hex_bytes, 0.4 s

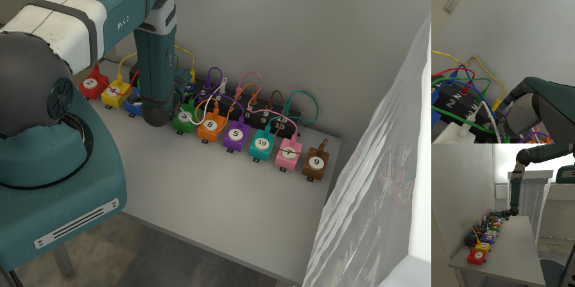R -26 830 945, 8 81 58, 38 -56 73, 11, tips 15 28 124, 15 66 125, 7 43 74. Base. Camera 1653, 7 75 66, 100 -9 0

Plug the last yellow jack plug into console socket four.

79C9447398B191FA43E18800800800800800800800800800800800800
